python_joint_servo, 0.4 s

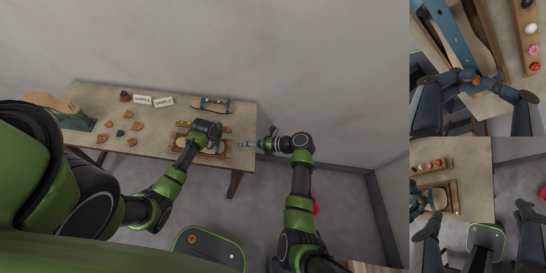R joints -5 11 83 57 -86 79, 572 -45 113, 23 31 -92, 20 -94 -26, 126, tips 0 -75 146, 12 74 147, -12 74 147. L joints -6 4 89 11 -52 164, 563 156 59, 4 -1 -100, 95 -32 4, 7, tips 0 12 129, 12 -12 130, -12 -12 130. Torso joints 712. Camera 97 24 922, 48 18 -86, 36 -93 0
right.servo_j([-0.089, 0.200, 1.446, 0.993, -1.493, 1.373])
right.gripper.move(0.126)
right.move_thumb(0.000, -0.075, 0.146)
right.move_index(0.012, 0.074, 0.147)
right.move_middle(-0.012, 0.074, 0.147)
left.servo_j([-0.099, 0.071, 1.545, 0.187, -0.900, 2.856])
left.gripper.move(0.007)
left.move_thumb(0.000, 0.012, 0.129)
left.move_index(0.012, -0.012, 0.130)
left.move_middle(-0.012, -0.012, 0.130)
torso.move(0.712)

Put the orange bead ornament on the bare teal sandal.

left.servo_j([-0.100, 0.071, 1.560, 0.184, -0.914, 2.861])
left.gripper.move(0.012)
left.move_thumb(0.000, 0.016, 0.130)
left.move_index(0.012, -0.015, 0.130)
left.move_middle(-0.012, -0.015, 0.131)
